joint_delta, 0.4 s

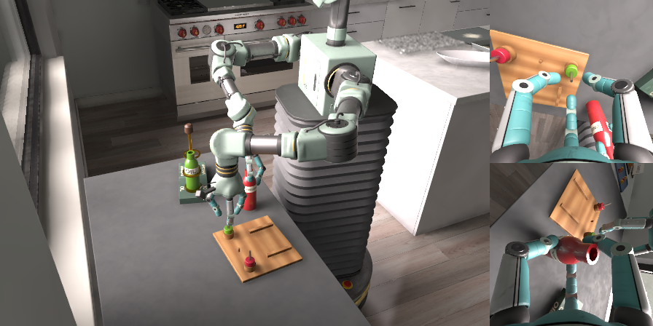R joints 95 -7 -113 97 -135 24 -77, 393 296 103, 6 78 -62, 89 24 39, 44, tips 0 -31 146, 24 14 145, -27 15 146. L joints 100 65 -107 94 -117 98 -34, 483 434 93, 0 0 -100, 85 -53 0, 41, tips 0 29 147, 25 -14 147, -24 -14 146. Torso joints 384. Base. Camera 623 1353 880, -17 -82 -55, -98 20 0

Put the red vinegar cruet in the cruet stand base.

R580568520595509547545485t500516495i487493496m517486492 L500500500501499500502501t500500500i500500500m500500500
